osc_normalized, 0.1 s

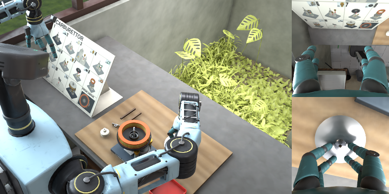R 588 -165 30, 0 -1 -100, -31 95 -1, 36, tips 18 -27 131, 19 25 131, -19 17 129, -19 -17 129. L 371 432 274, 0 0 -100, 0 -100 0, 112, tips 19 66 131, 19 -66 131, -19 -66 131, -19 66 131. Base. Camera -143 -593 1054, 55 48 -69, 69 -73 4

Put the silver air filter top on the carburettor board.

[0.001, 0.002, 0.011, 0.000, 0.000, 0.000, 0.29, 0.000, 0.000, 0.000, 0.000, 0.007, 0.000, 0.000, 0.000, 0.000, 0.000, 0.000, 0.000, 0.000, 0.000, 0.000, 0.000, 0.000, 0.000, -1.00, 0.000, 0.000, 0.000, 0.000, 0.000, 0.000, 0.000, 0.000, 0.000, 0.000, 0.000, 0.000, 0.000, 0.000, 0.000]
